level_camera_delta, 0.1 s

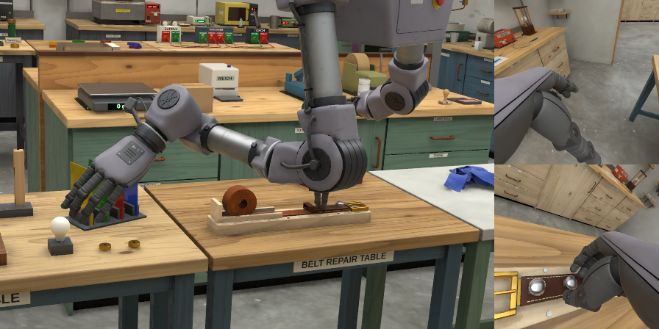R 240 617 1984, -1 100 1, -24 1 -97, 30, tips 16 24 125, 22 70 126, 5 69 125, -11 40 66, -27 38 60. L -256 434 1324, -44 87 21, 45 0 90, 96, tips 15 12 123, 26 -105 124, 5 -106 125, -16 -106 122, -40 -102 103. Base. Camera 682, 1 26 97, 100 -6 0

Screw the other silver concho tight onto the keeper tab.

R500503500500443498501t500500500i500500500m500500500r500500500l500500499 L500500500500500500500 B500500500
